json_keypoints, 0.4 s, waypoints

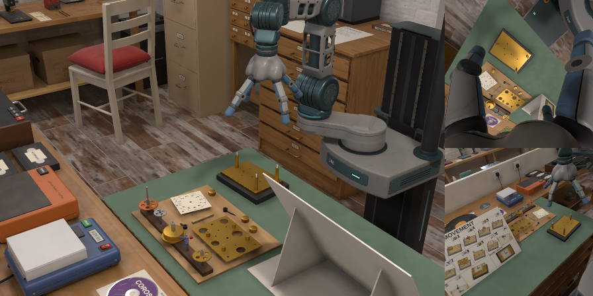R 429 -43 1095, 0 0 -100, 0 100 0, 160, tips 0 -93 158, 121 0 140, 0 93 158, -121 0 140. Base. Camera 1292 1094 1725, -47 -75 -47, -84 54 -1
{"arm": {"points": [428.6, -43.3, 1215.0, 428.5, -133.5, 1095.0, 428.5, 46.9, 1095.0], "thumb": [0.0, -93.3, 157.5], "index": [121.5, 0.0, 140.4], "middle": [0.0, 93.1, 157.6], "ring": [-121.4, 0.0, 140.4]}, "base": [0.0, 0.0, 0.000]}

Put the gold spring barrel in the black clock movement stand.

{"arm": {"points": [459.4, -29.6, 1205.3, 441.2, -108.4, 1084.8, 474.9, 51.2, 1085.8], "thumb": [0.0, -80.4, 157.7], "index": [124.2, 0.0, 137.9], "middle": [0.0, 80.6, 157.8], "ring": [-124.2, 0.0, 137.9]}}
